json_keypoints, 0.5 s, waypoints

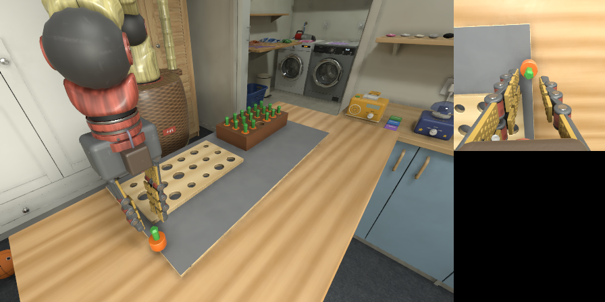R 644 -289 112, 0 0 -100, 6 -100 0, 29. Camera 933 -354 419, -61 57 -55, 69 72 -2
{"arm": {"points": [643.4, -289.0, 232.5, 642.4, -264.8, 112.4, 645.1, -313.8, 112.5]}}

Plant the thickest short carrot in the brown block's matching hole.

{"arm": {"points": [642.5, -288.6, 193.2, 642.1, -278.6, 73.2, 643.2, -298.7, 73.2]}}
